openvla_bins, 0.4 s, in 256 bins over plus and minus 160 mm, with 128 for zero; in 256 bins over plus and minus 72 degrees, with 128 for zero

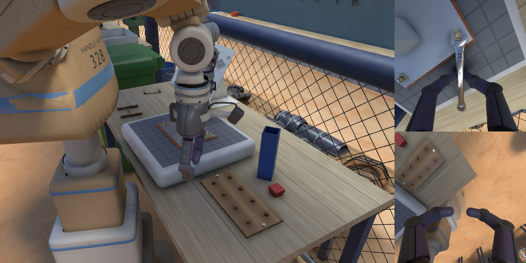R -8 73 562, 0 87 50, -24 48 -84, 21, tips 0 -19 130, 0 19 131. L 34 -67 1142, 1 87 48, 4 -48 87, 7, tips 0 13 145, 0 -11 146. Base. Camera 599, -1 -87 -50

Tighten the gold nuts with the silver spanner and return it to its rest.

128 128 128 128 128 128 43 128 128 128 128 128 128 132 127 130 128 127 127 0 128 128 128 128 128 128 128 128 128
